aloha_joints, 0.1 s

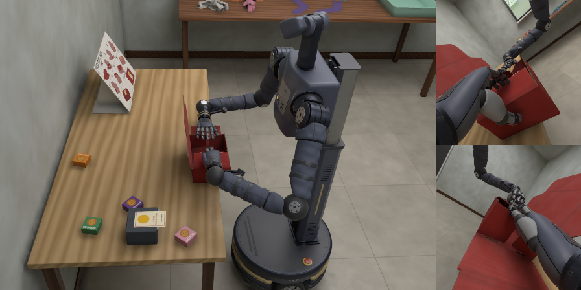R joints 2 27 -9 92 105 -80 -83, 397 -124 798, -3 67 -75, 7 75 66, 32, tips 50 101 80, 27 143 97, 4 154 102, -18 144 97, -40 121 87. L joints 17 42 -30 106 107 -64 -70, 405 93 862, -1 -53 -85, 3 85 -53, 75, tips 15 -2 124, 21 -91 125, 4 -93 126, -13 -92 121, -28 -93 108. Torso joints 683. Base. Camera 607 1453 2069, -12 -77 -62, -99 12 4
[0.294, 0.742, -0.525, 1.851, 1.873, -1.120, -1.228, 0.78, 0.015, -0.002, 0.124, 0.021, -0.091, 0.125, 0.004, -0.093, 0.126, -0.013, -0.092, 0.121, -0.028, -0.093, 0.108, 0.042, 0.466, -0.152, 1.612, 1.836, -1.400, -1.453, 0.33, 0.050, 0.101, 0.080, 0.027, 0.143, 0.097, 0.004, 0.154, 0.102, -0.018, 0.144, 0.097, -0.040, 0.121, 0.087, 0.683, 0.000, 0.000, 0.000]

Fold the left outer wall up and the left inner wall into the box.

[0.343, 0.752, -0.587, 1.875, 1.759, -1.117, -1.132, 0.78, 0.015, -0.002, 0.124, 0.021, -0.091, 0.125, 0.004, -0.093, 0.126, -0.013, -0.092, 0.121, -0.028, -0.094, 0.108, 0.042, 0.464, -0.156, 1.605, 1.827, -1.398, -1.466, 0.35, 0.053, 0.100, 0.081, 0.027, 0.144, 0.096, 0.004, 0.153, 0.103, -0.017, 0.145, 0.097, -0.039, 0.122, 0.086, 0.682, 0.000, 0.000, 0.000]
